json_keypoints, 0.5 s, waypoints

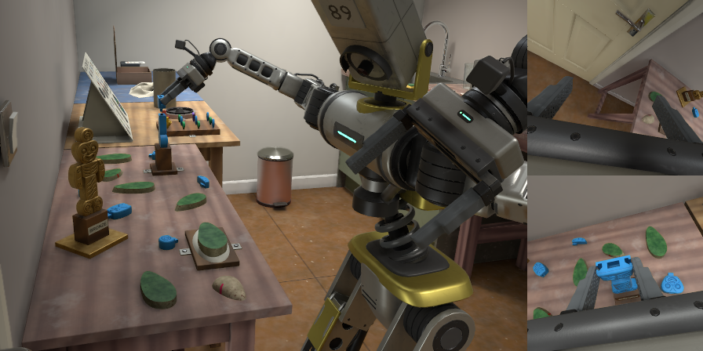R 367 -623 217, 77 -2 -64, -4 -100 -1, 45. L 278 411 316, 72 -14 -68, 14 -93 34, 110. Base. Camera 569 849 514, -31 -89 -33, -95 31 4
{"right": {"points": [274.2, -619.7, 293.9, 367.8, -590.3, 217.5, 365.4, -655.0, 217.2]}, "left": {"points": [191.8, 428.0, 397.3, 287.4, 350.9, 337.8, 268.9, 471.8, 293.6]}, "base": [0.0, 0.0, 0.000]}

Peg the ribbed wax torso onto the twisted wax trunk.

{"right": {"points": [273.9, -620.7, 285.5, 367.0, -595.5, 209.1, 365.5, -650.2, 208.8]}, "left": {"points": [191.8, 428.0, 397.3, 287.4, 350.9, 337.7, 268.9, 471.8, 293.5]}}
